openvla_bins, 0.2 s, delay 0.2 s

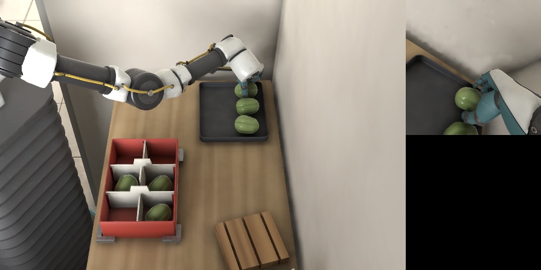R 140 -155 1613, 11 61 78, 13 -79 60, 40, tips 15 9 124, 15 84 125, 6 43 74, -10 40 66, -21 39 60. Base. Camera 1140, 0 -67 -74

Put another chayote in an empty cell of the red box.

128 128 128 128 128 128 42 128 126 128 128 128 128 128 128 128 128 128 128 128 128 128 128 128 128
